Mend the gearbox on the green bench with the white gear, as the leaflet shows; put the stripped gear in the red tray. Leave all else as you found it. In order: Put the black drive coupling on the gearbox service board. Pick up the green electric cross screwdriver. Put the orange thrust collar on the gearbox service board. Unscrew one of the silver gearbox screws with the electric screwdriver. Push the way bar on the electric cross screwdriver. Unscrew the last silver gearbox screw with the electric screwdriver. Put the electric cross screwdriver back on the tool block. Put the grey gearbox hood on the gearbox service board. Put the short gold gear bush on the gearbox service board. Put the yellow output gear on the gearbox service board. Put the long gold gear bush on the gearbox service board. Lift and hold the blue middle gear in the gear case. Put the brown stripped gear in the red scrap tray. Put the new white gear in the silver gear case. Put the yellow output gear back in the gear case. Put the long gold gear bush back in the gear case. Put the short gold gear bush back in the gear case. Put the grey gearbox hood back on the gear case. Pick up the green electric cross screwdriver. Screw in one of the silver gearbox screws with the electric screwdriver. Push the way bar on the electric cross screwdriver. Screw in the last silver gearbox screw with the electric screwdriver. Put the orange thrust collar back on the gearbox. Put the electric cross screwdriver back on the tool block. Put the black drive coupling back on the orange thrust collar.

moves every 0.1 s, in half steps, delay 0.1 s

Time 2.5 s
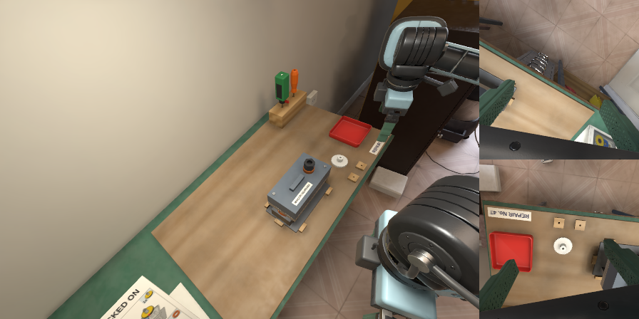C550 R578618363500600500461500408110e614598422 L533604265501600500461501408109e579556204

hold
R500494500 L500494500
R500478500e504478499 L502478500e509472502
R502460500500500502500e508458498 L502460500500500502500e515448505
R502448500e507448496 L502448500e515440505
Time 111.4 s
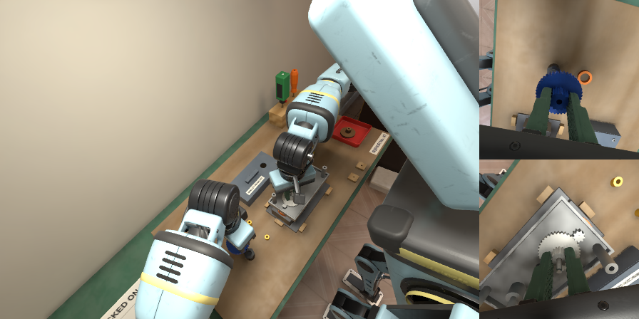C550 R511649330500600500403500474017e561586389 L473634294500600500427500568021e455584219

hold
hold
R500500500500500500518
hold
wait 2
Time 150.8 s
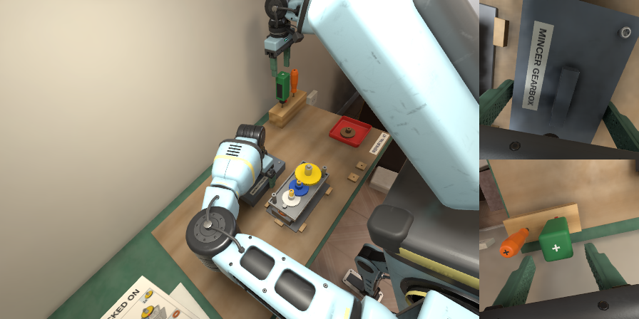C550 R518610441500600500432500426065e584573404 L488666359501600500425501567109e469600284

hold
hold
L500500500500500500492
hold
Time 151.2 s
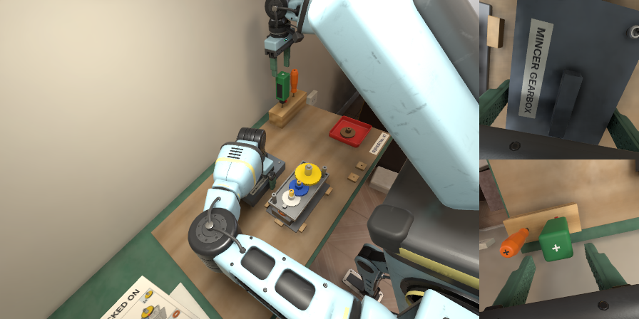C550 R518610441500600500432500426065e584573404 L488668359501600500425500567109e469601284

hold
hold
L500500500500500500495
hold
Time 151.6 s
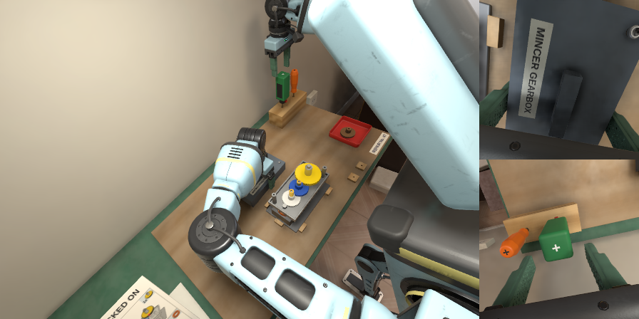C550 R518610441500600500432500426065e584573404 L488668359501600500425500567101e469601284

L500500500500500500490
L500500500500500500490
L500496500500500500490
L500486500
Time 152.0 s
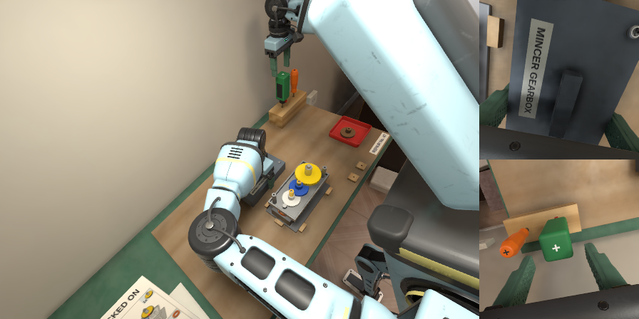C550 R518610441500600500432500426065e584573404 L488668359501600500425500567097e469601284

L500472500
L501462499
L501456499
L501452499e496468498
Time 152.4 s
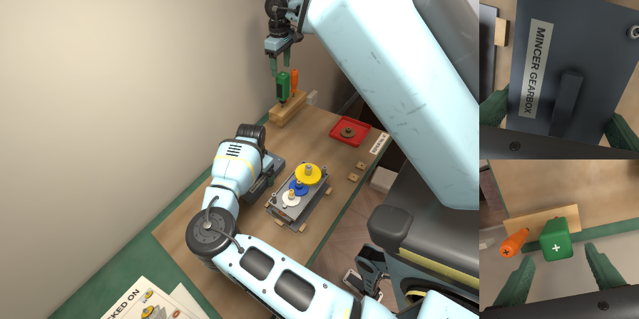C550 R518610441500600500432500426065e584573404 L488663359501600500425500567097e468599284

L503452497
L504454496
L509456495
L509454495
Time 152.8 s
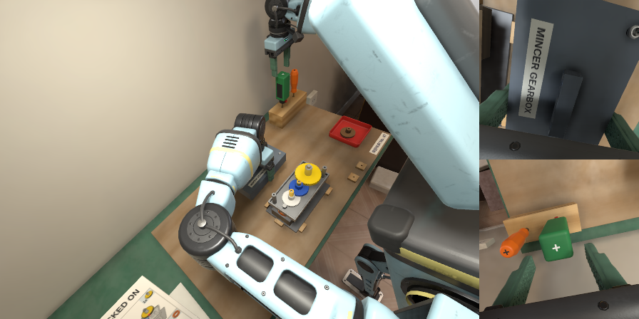C550 R518610441500600500432500426065e584573404 L489653358501600500425500567097e467593283

L512456492
L513456491
L515460489
L519460488500502500500
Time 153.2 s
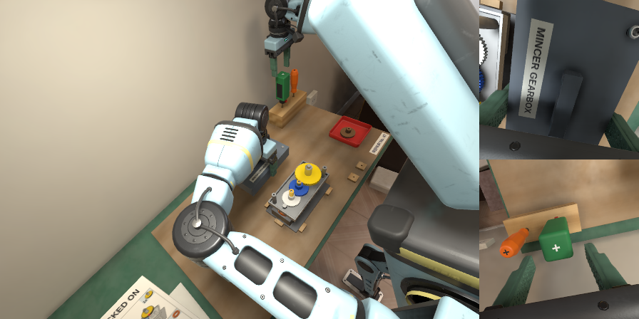C550 R518610441500600500432500426065e584573404 L491644356500600500425500567097e467589283

L522462486
L526466484e497476494
L528468483
L528470480
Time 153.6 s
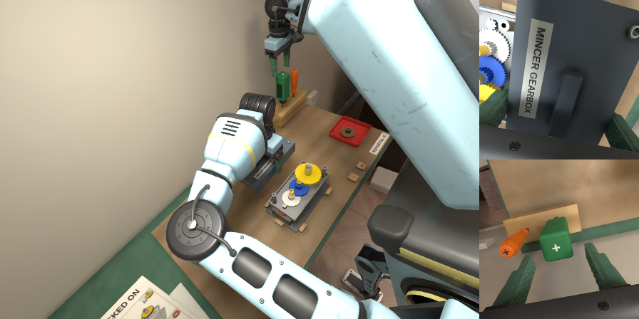C550 R518610441500600500432500426065e584573404 L496636354500600500426500567097e466584282

L529474479
L532478479
L534482478
L535486476
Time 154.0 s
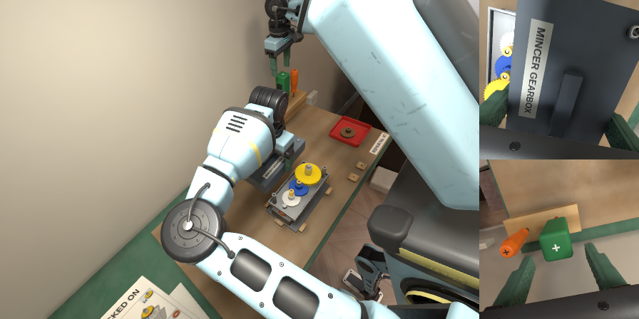C550 R518610441500600500432500426065e584573404 L502630349500600500426500567097e466581281

L537488475
L538490476
L538494476500502500500e501492501
L538498476e501492501
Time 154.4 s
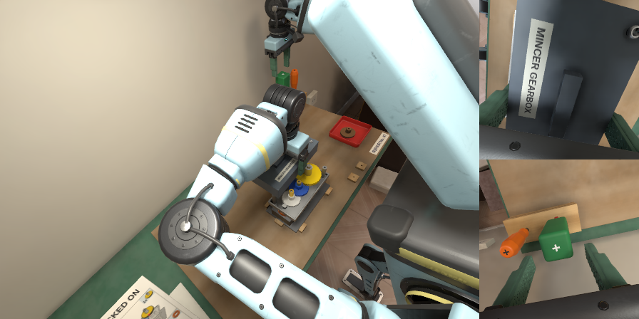C550 R518610441500600500432500426065e584573404 L510628344500600500426500567097e466580280

L537500475e503496503
L532508479e500500500
L523522484
L513536491
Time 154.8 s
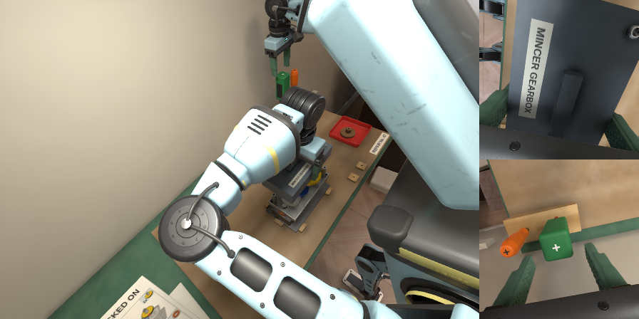C550 R518610441500600500432500426065e584573404 L518628339500600501426500568097e466579281

L506542497
L500544500
L500542500
L499536501
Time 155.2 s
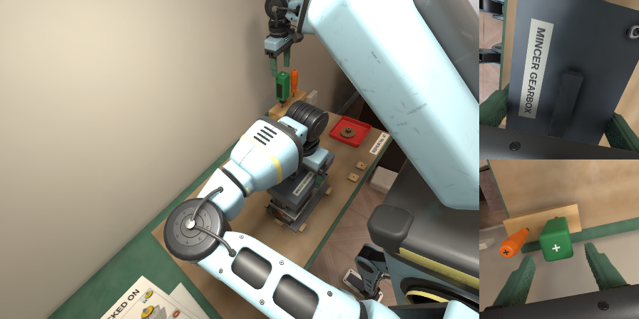C550 R518610441500600500432500426065e584573404 L520637337500600500426500568097e466584281

L499530501
L500516500
hold
L500500500
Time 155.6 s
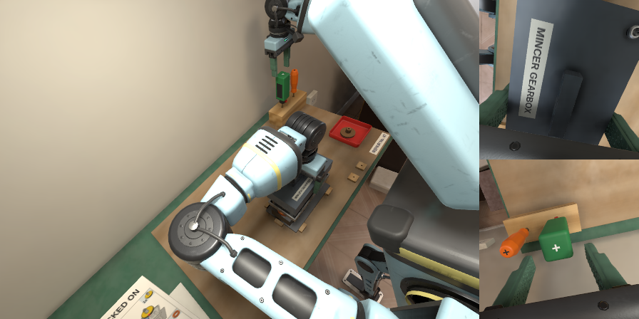C550 R518610441500600500432500426065e584573404 L520643338500600500426500568097e466588281

hold
hold
L500502500
L501506499
L501510499
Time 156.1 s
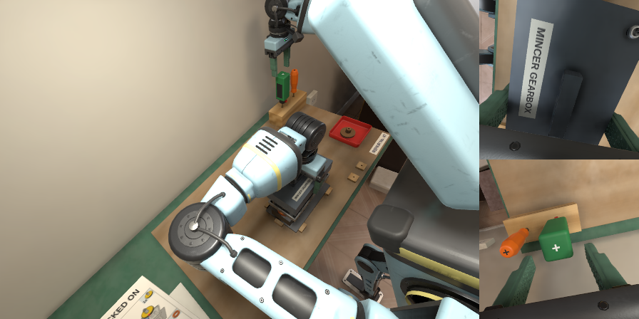C550 R518610441500600500432500426065e584573404 L520644338500600500426500568097e466588281

L500510500500502500500
L501508501
L501508501
L500506500
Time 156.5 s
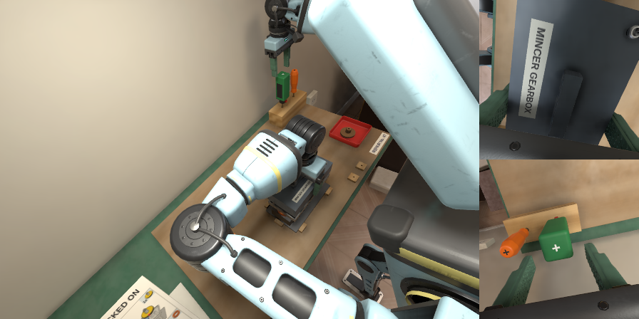C550 R518610441500600500432500426065e584573404 L520646338501600500427500568097e466589282

L500504500
L500504500
L501506499
L501506499
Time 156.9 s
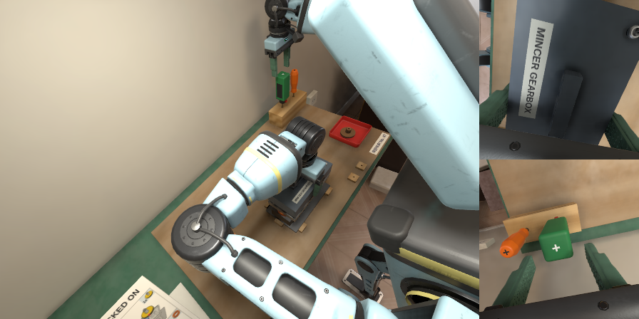C550 R518610441500600500432500426065e584573404 L520648338500600500427500568097e466590282

L500506500
L500508500
L500508500
L499508501
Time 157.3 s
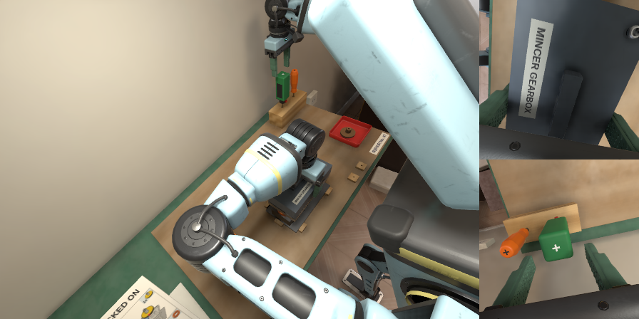C550 R518610441500600500432500426065e584573404 L520649338501600500427500568097e466591282

L499508501e500498500
L500506500e500496500
hold
hold
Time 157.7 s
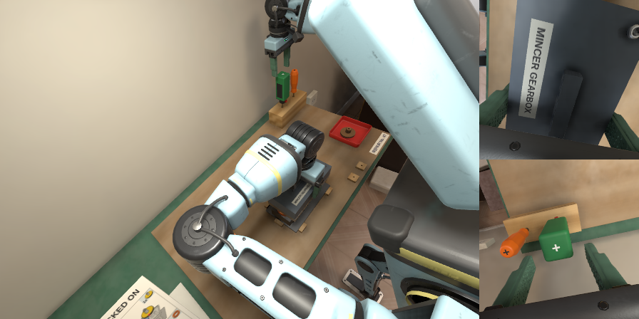C550 R518610441500600500432500426065e584573404 L520651338501600500427500568097e466591282

R504510499
R509524498
R507546499
R503562500
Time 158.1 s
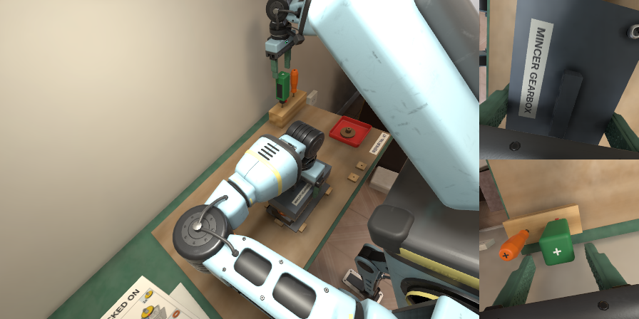C550 R519613440500600500432500426065e586574405 L520651338501600500427500568097e466591282

R500564500
R500554500
R500540500
R500530500
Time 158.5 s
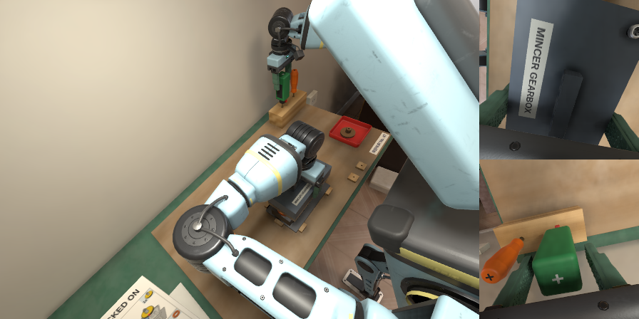C550 R519626440500600500432500426065e588581407 L520651338501600500427500568097e466591282

hold
R500504500
hold
R500500500500500500460 L500504500500500500512
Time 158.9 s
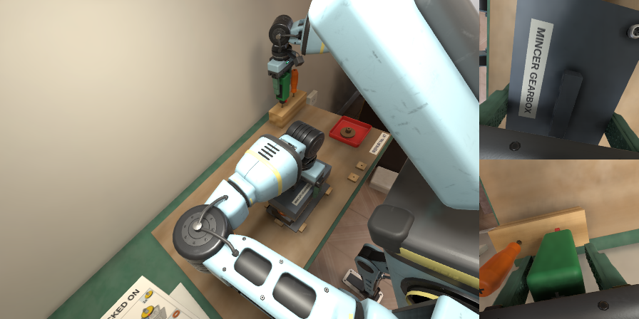C550 R519629440500600500432500426065e589583408 L520651338501600500427500568097e466591282

R500500500500500500460
R500500500500500500460
R500500500500500500460
R501500501500500500490
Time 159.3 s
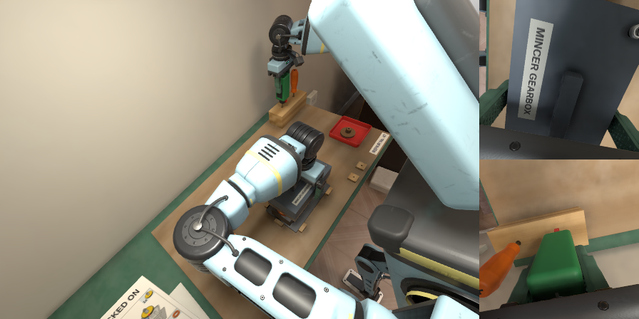C550 R519630440500600500432500426042e589583408 L520651338501600500427501568109e466592282

R501500501500500500490
R501500501500500500490 L500494500
L500482500
R500494500 L500468500
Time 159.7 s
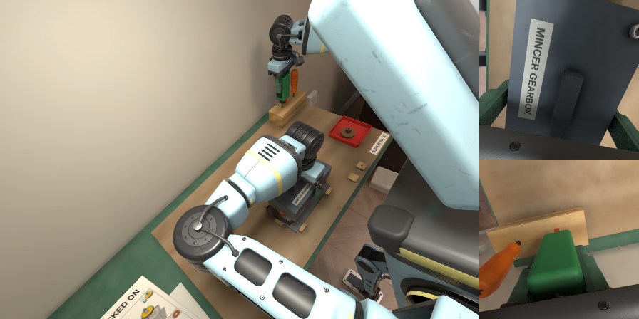C550 R519630440500600500432499426042e589583408 L520651338501600500427501568109e466591282

R499482501501500499500 L500454500
R499462501 L500446500
R501444501 L500442500
R501436501 L500448503506500495470
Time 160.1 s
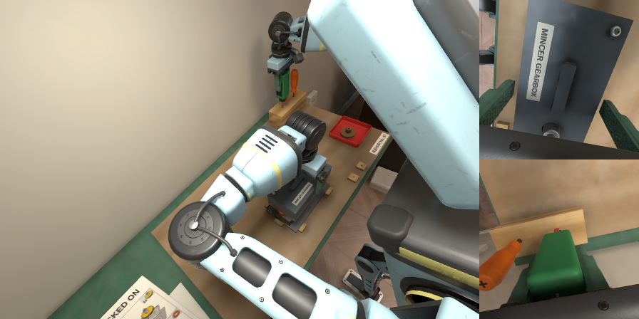C550 R519626440500600499432500426042e588581407 L520641338501600500427500568109e466587282

R501436501 L498460507515500487500
R500438500 L494472511522500480500
R499440499 L492478515527500476500e472516448
R498444491 L491478517528500475500
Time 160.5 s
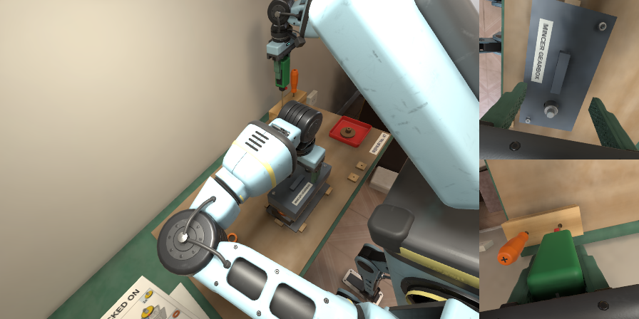C550 R520613441500600500432500426042e586575405 L519632339509599510427500568079e463585276

R496454477 L491480517527500473500
R493464453 L492480518527500473500
R488474424 L489480518527500476500
R486478407 L488478519527500476500
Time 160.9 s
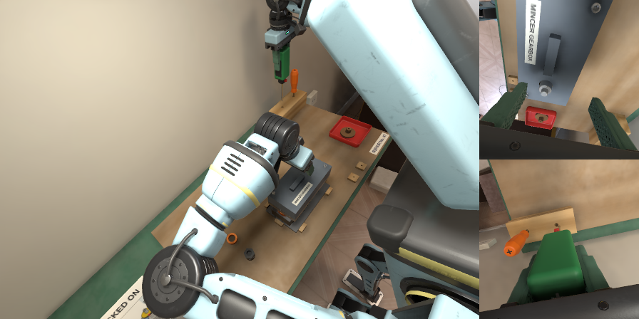C550 R518603435500600500432500426042e586570404 L517628343529591530427501568079e458591265

R485480400 L486478521528500475500
R484480399e505470493 L485478519528500475500e497524473
R484482396e502458487 L485478519528500475500e495536456
R485480397e494460484 L484474518528498475500
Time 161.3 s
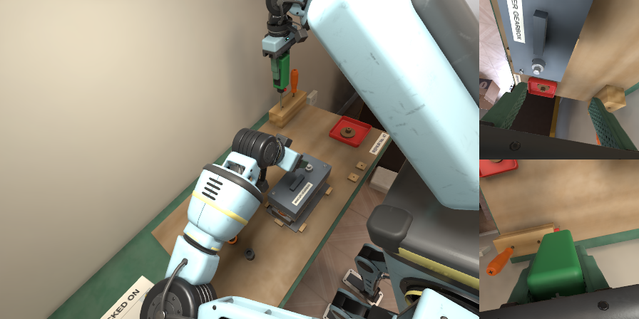C550 R515599414500600501432500426042e588567404 L514623348544576547427500568079e455599255

R484480399e487468482 L482474519528498475500
R483484397 L483478520528500475500
R483482397 L484476518527500476500
R484480401 L484472518527500476500
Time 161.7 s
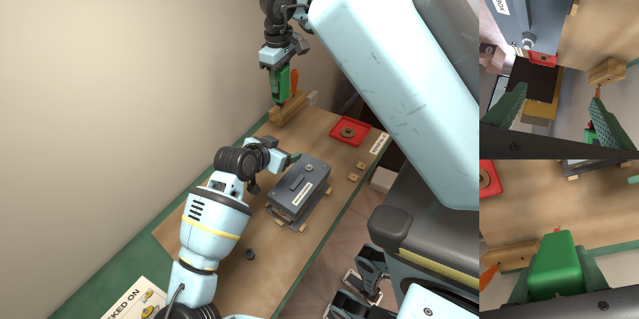C550 R511595392500600500432500426042e585560401 L511617352557555561427500568079e456608248

R485484406 L482474516528500475500
R488486424 L482474516528500475500
R494488449 L482474516528500475500
R497492473 L484474518527500476500
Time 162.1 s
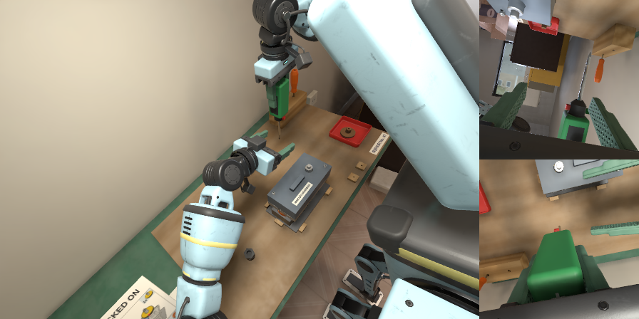C550 R508592372500600501432500426042e579557395 L507611356565530570426500568079e459618244

R499496490 L485474516525500477500
L487478512522500480500
L488486508516500485500
L494492505509500492500
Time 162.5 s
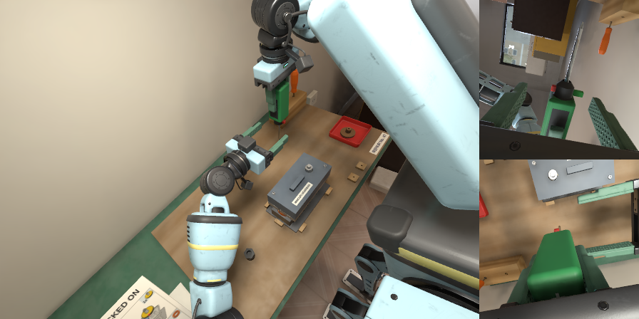C550 R508591369500600500432500426042e578556394 L503606359568505574426500568079e464629246

hold
hold
hold
hold
L507500510
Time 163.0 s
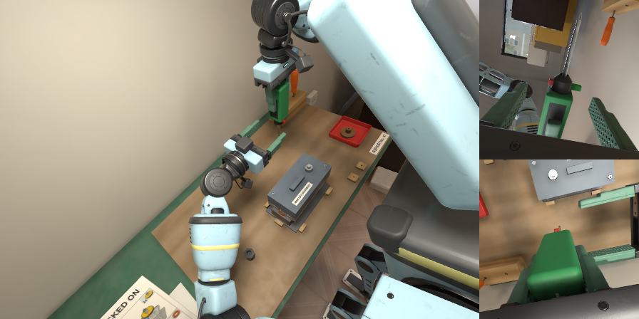C550 R508591369500600500432500426042e578556394 L502605360568500574426500568079e465632247

L514500522e499494520
L524502532e501492531
R500498500 L528502540
L529500535
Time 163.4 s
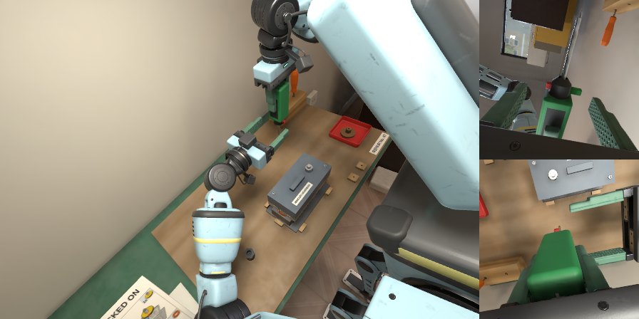C550 R508591369500600500432500426042e578556394 L505605364568500574426500568079e466631251

L526500525
L521502508
L517500492
L515500487
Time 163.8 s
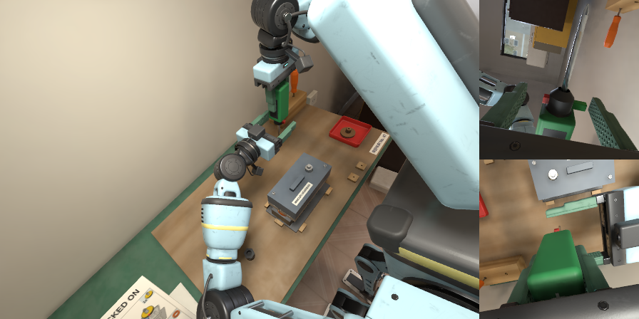C550 R508591369500600500432500426042e578556394 L511605369568500574426500568079e467631256

L512500489
L509500492
hold
hold
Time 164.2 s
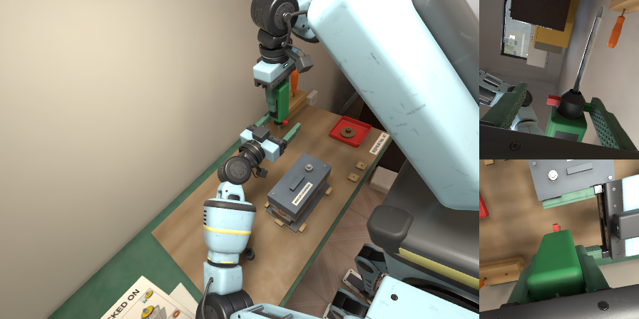C550 R508591369500600500432500426042e577556394 L513605367568500574426500568079e467631254

hold
L488500492
L475500482
L455500462497500500500e489496461
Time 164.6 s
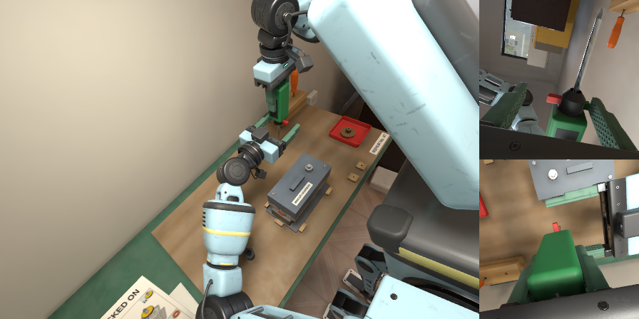C550 R508591369500600500432500426042e578556394 L511605366568500574426500568079e467632254

L445502448496500504472e484488447
L448510442487500512500e476470441
L456514443478500520500e470450443
L462516443475502523500e472442448
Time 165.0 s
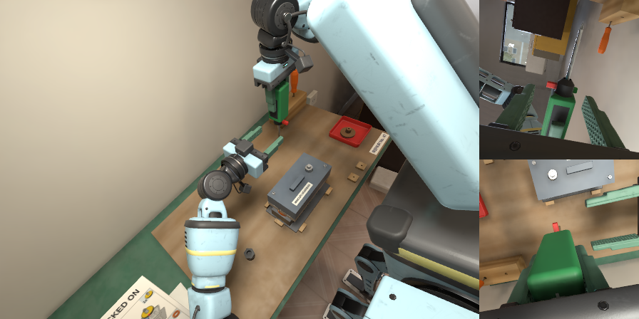C550 R508591369500600500432500426042e578556394 L501607355567510574426500567054e463628243

L463518441473502524500
L463520439472500525500
L463518439472500525500
L463516439473500524500
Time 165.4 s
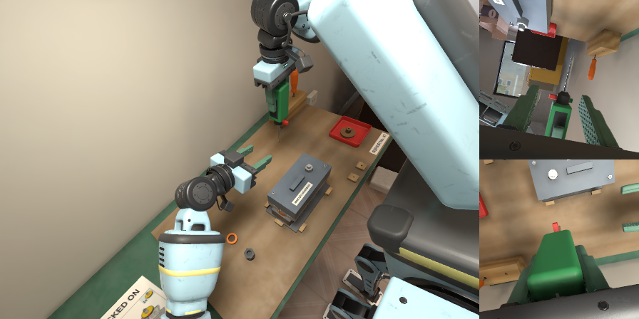C550 R508591369500600500432500426042e578556394 L492611342563536569426500568051e458616232

L462518440473500524500
L462518440472500525500
L462516437472502525500
L461516436472502525500e497460470
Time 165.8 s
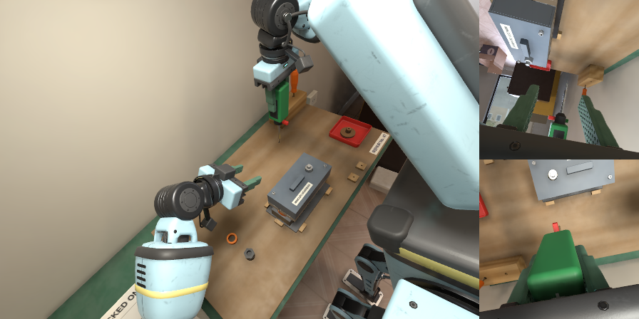C550 R508591369500600500432500426042e578556394 L484615328554560559426500568051e456608224

R500498497 L461516436473500524500e499462472
R497500484 L459516437473500524500
R493502468 L462516437472500525500
R486504440e477490478 L459514437472500525500
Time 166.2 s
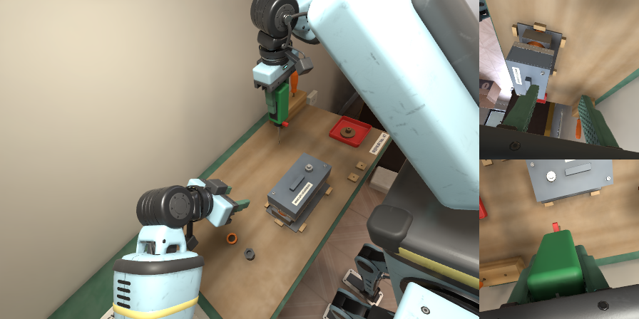C550 R507591367500600500432500426042e577556394 L476618316543578546426500568051e456600217

R482508417e464488466 L459514434472500525500
R478510401e455490457 L459514434473500524500
R477510397499500499500e452492449 L459514434473500524500
R478508398 L458512436472500525500
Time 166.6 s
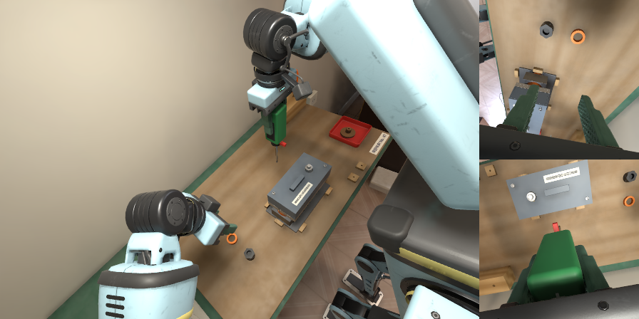C550 R503594348500600500432500426042e570554387 L466621300525593526426500568051e457595213

R479508408 L459512437472500525500
R485506433 L462510440473500524500
R491504457 L466508444476500521500
R497500481 L475506460482500516500
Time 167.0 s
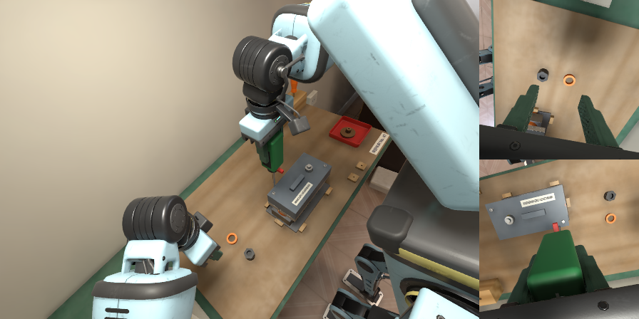C550 R499596330500600500432500426042e560553376 L457624287507600507426500568051e458593210

L486504475490500509500
L492502488494500505500
hold
R500498500 L500500500
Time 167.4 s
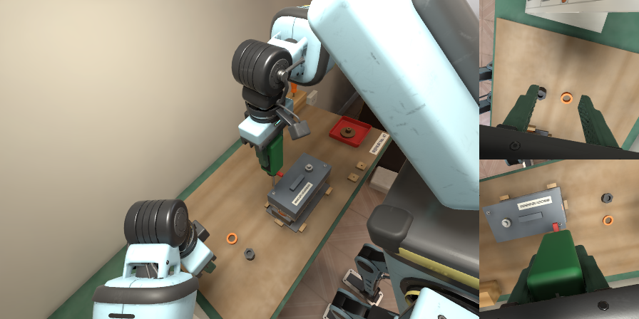C550 R499596329500600500432500426042e559553375 L454625282500600500426500568051e458592208

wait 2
R497504500
R496510498
R496512498
R499512499
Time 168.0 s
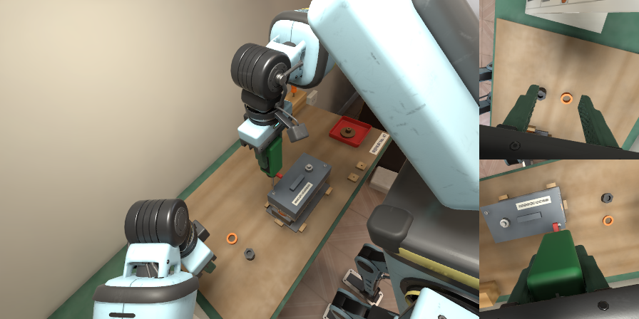C550 R498597329500600500432500426042e559554375 L454625282500600500426500568051e458592208

R500512500
R500512500
R500512500
R500512500
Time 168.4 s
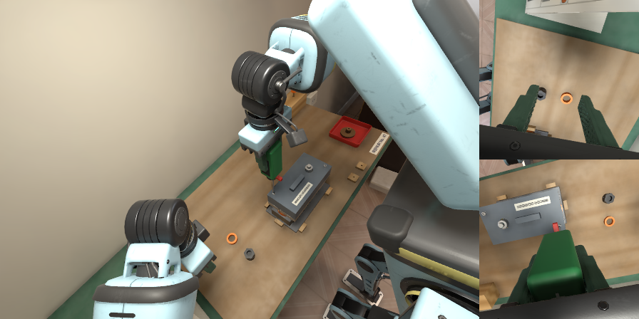C550 R498600329501600500432500426042e558556375 L454625282500600500426500568051e458592208

R499516501
R499518501
R499520501
hold
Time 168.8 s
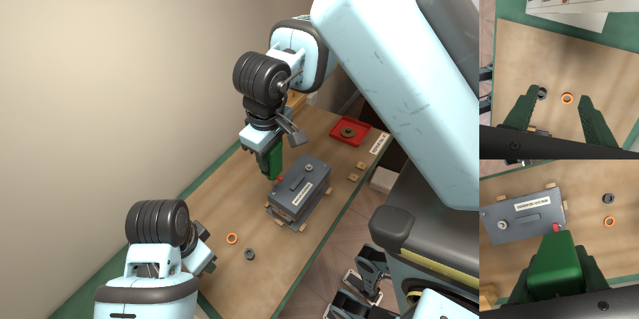C550 R498600329500600500432500426042e558556375 L455625282500600500426500568051e458592208

hold
hold
R499520501
hold
